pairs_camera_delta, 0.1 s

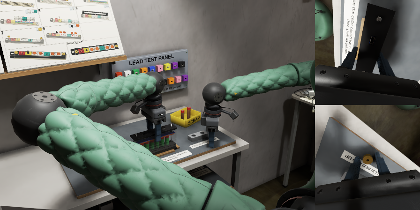R 221 149 1255, 2 92 38, -20 38 -90, 37. L -13 115 1178, 3 92 38, -49 -32 81, 50. Camera 656, -3 -92 -39

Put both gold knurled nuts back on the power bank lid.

R: position x=-1 y=+0 z=-1 rotation rx=+0.4 ry=+0.0 rz=-0.1 grip=-18 | L: position x=+0 y=+0 z=+0 rotation rx=-0.1 ry=+0.0 rz=+0.0
